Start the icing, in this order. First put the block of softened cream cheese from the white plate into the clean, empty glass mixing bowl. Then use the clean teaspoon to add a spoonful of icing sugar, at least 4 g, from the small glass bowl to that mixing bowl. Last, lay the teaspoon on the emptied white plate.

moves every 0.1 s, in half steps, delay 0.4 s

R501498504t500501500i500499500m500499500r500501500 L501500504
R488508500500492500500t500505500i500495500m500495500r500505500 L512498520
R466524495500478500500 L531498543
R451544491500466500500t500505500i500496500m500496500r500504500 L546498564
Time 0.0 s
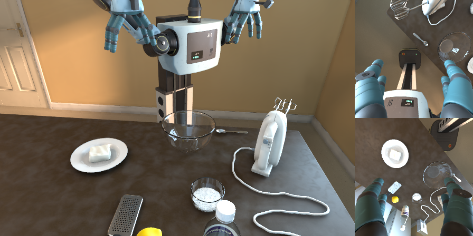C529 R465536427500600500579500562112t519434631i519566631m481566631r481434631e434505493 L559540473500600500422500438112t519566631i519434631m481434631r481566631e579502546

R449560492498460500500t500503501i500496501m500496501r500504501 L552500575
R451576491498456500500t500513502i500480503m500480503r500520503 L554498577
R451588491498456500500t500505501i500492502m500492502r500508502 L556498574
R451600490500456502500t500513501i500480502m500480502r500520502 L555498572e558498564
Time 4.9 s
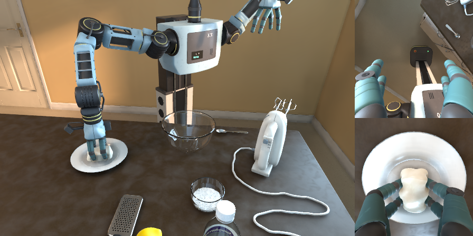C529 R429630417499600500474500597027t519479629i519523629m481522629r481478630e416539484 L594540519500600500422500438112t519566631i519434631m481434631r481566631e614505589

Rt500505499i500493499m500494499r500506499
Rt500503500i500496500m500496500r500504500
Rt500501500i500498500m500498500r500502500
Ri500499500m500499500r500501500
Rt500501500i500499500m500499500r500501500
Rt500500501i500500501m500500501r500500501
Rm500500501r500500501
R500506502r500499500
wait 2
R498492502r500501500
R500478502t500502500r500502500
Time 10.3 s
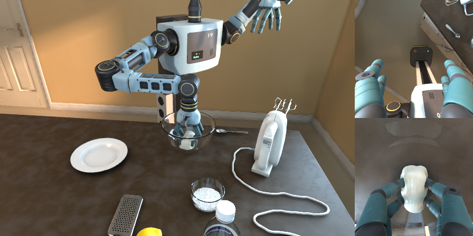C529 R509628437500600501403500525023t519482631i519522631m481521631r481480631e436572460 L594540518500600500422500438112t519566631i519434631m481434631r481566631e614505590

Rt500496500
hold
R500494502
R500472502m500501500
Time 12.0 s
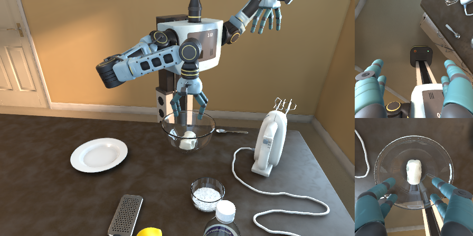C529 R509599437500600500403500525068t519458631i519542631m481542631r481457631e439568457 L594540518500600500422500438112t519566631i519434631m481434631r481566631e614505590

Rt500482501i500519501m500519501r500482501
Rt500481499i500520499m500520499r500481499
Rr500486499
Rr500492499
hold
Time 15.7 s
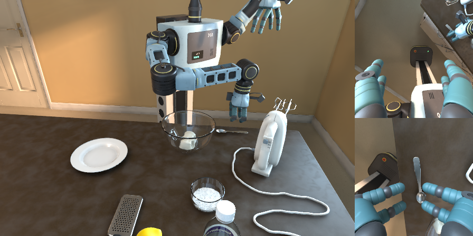C529 R559623461493600501491500400026t519478609i519521609m481521609r481479609e487572448 L594540519500600500422500438112t519566631i519434631m481434631r481566631e614505590

hold
R498498502
R500500502
R502502500
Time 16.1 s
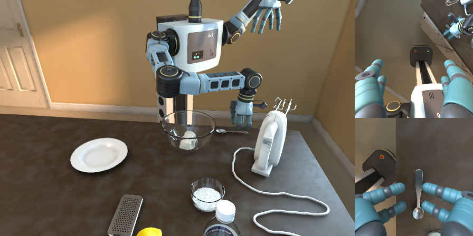C529 R562631460493600500502501400026t519478609i519521609m481521609r481479609e490574449 L594540519500600500422500438112t519566631i519434631m481434631r481566631e614505590

R505506497
R505508497
R505508497
R505508497498500500500
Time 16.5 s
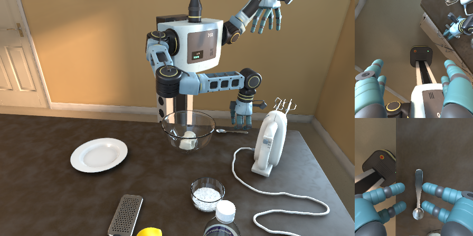C529 R562631460493600500502500400026t519478609i519521609m481521609r481479609e490574449 L594540519500600500422500438112t519566631i519434631m481434631r481566631e614505590

R507508494
R507508494
R507508496
R504510497
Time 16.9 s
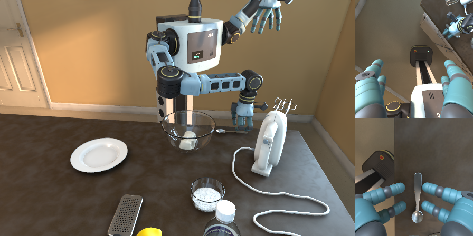C529 R564632460493600500502501400026t519478609i519521609m481521609r481479609e491575450 L594540519500600500422500438112t519566631i519434631m481434631r481566631e614505590

R502510500
R500512500
R500512500
R498512500
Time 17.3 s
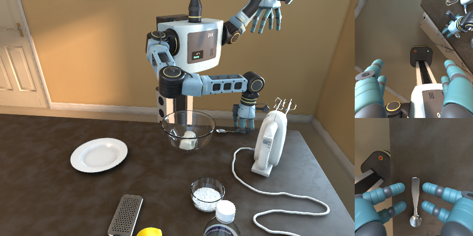C529 R565634458493600500502500400026t519478609i519521609m481521609r481479609e493575450 L594540519500600500422500438112t519566631i519434631m481434631r481566631e614505590

R498498500
hold
R498498500
hold
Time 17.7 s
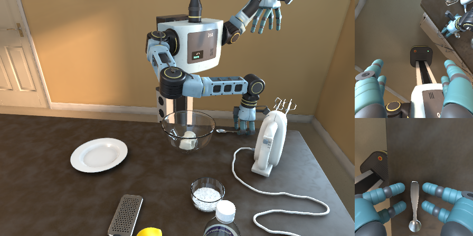C529 R566636458493600500502500400026t519479609i519521609m481521609r481479609e493576451 L594540519500600500422500438112t519566631i519434631m481434631r481566631e614505590

hold
hold
Rt500505500i500495500m500495500r500504500
Rr500505500
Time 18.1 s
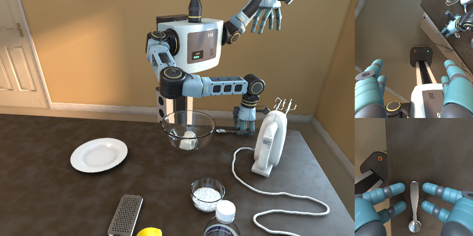C529 R566636458493600500502500400027t519478609i519521609m481521609r481479609e493576451 L594540518500600500422500438112t519566631i519434631m481434631r481566631e614505590

R498500500t500505500i500495500m500495500
Rt500505500i500495500m500495500r500505500
Rt500505500i500495500m500495500r500505500
R498502502t500505500i500495500m500495500r500505500
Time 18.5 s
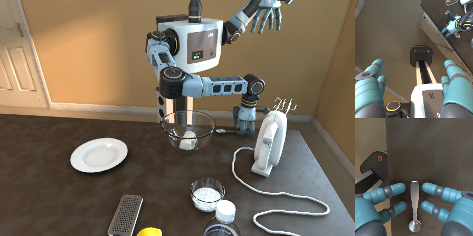C529 R565636458493600500502500400022t519481609i519520609m481519609r481480609e493576451 L594540519500600500422500438112t519566631i519434631m481434631r481566631e614505590

Rt500505500i500495500m500495500r500505500
Rt500505500i500495500m500495500r500505500
R498500500t500499500i500501500m500501500r500505500
Rm500501500r500505500
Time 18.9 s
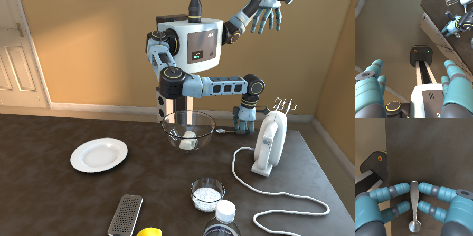C529 R565636458493600500502500400010t519487609i519514609m481514609r481486609e493576451 L594540519500600500422500438112t519566631i519434631m481434631r481566631e614505590

Rt500503498i500496497m500496497r500503498
Rt500507496i500490494m500490494r500507494
Rt500510494i500486490m500486490r500511490
R498500500
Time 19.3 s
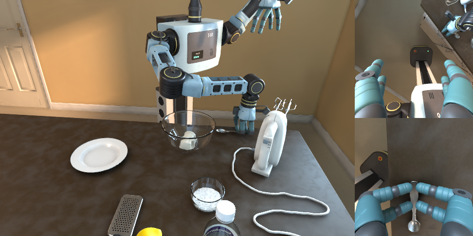C529 R566636458493600500502500400005t519490609i519511609m481511609r481491609e493576451 L594540519500600500422500438112t519566631i519434631m481434631r481566631e614505590

hold
hold
R487484505
R475464507
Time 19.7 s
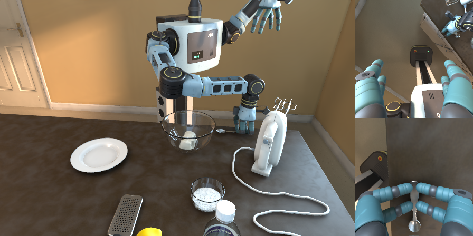C529 R566636458493600500502500400004t519491608i519511609m481511609r481491609e493576451 L594540519500600500422500438112t519566631i519434631m481434631r481566631e614505590

R469432508
R471408506
R478394494
R485390478500500500500
R490398459500502492500
R487410446498502482500
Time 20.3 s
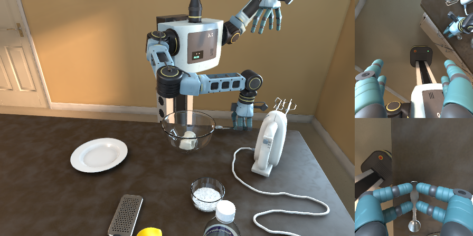C529 R562630459493600499502500400004t519491608i519511609m481511609r481491609e490574449 L594540518500600500422500438112t519566631i519434631m481434631r481566631e614505590

R483426436496504470500
R478438431494504462500
R474448422494504458500
R470454412493504456500
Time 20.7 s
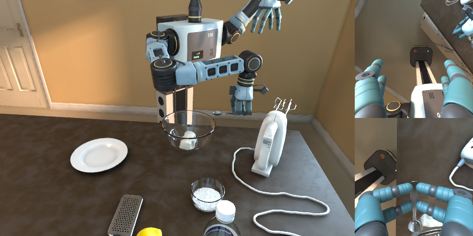C529 R559612456495600499502499400004t519491608i519511609m481511609r481491609e486566447 L594540519500600500422500438112t519566631i519434631m481434631r481566631e614505590

R468460404494506458500
R465468399494506458500
R464474393492506459500
R464482391492504459500
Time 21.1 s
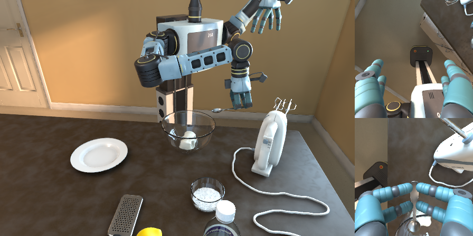C529 R557599443517599497499497400004t519491608i519511609m481511609r481491609e473563446 L594540519500600500422500438112t519566631i519434631m481434631r481566631e614505590

R464488391492504461500
R466494391492506461500
R468500390490506461500
R468504390490506461500
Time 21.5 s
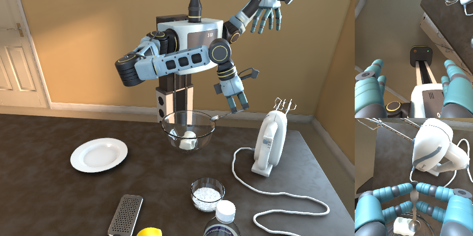C529 R551593424542591492494494400004t519491608i519511609m481511609r481491609e457563448 L594540518500600500422500438112t519566631i519434631m481434631r481566631e614505590

R469508388490506461500
R472512389490506461500
R475516389490506461500
R478518392491506465500
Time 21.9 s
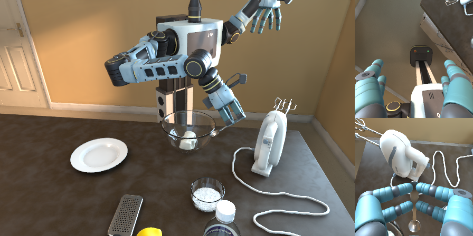C529 R546591404562577487490492401004t519491608i519511609m481511609r481491609e448565451 L594540518500600500422500438112t519566631i519434631m481434631r481566631e614505590

R483518404493504475500
R488516421495504485500
R497512454i500486489r500511492
hold
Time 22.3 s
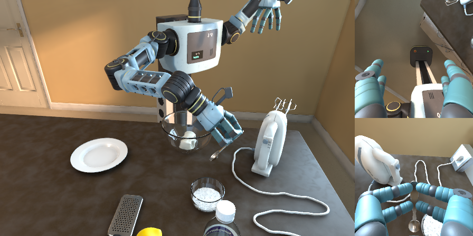C529 R541593383578559481485489402004t519491608i519511609m481511609r481491609e449569452 L594540518500600500422500438112t519566631i519434631m481434631r481566631e614505590

R504500501
hold
hold
hold
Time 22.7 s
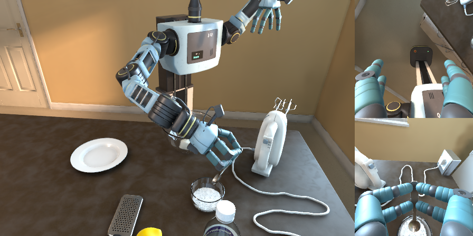C529 R537595367585549478481488402004t519491608i519511609m481511609r481491609e459572449 L594540518500600500422500438112t519566631i519434631m481434631r481566631e614505590

hold
R503498505
hold
hold
